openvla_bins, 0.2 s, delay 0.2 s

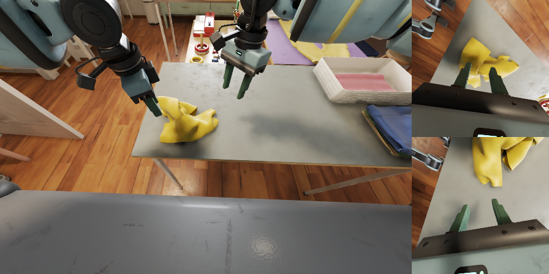R 83 -144 413, -10 59 80, -65 -65 39, 50. L -144 -88 390, 11 48 87, -38 -79 48, 40. Base. Camera 427, 0 -51 -86

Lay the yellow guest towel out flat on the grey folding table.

115 129 142 128 128 130 115 126 133 140 129 142 146 94 128 128 128
